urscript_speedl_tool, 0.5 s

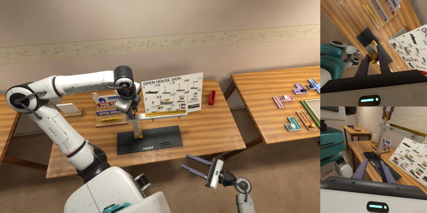R 150 796 138, -85 31 43, 45 -1 89, 46. L -118 642 332, -2 100 0, 37 1 93, 32. Base. Camera 1008, 2 87 50, 100 -2 0

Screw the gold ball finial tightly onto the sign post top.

speedl(in_tool([0.000, 0.000, 0.000, 0.00, 0.00, 0.00]), a=5) # right
rq_move(162) # right
speedl(in_tool([0.000, 0.001, 0.008, 0.00, 0.00, 0.00]), a=5) # left
rq_move(255) # left
set_base([0.000, 0.000, 0.000])
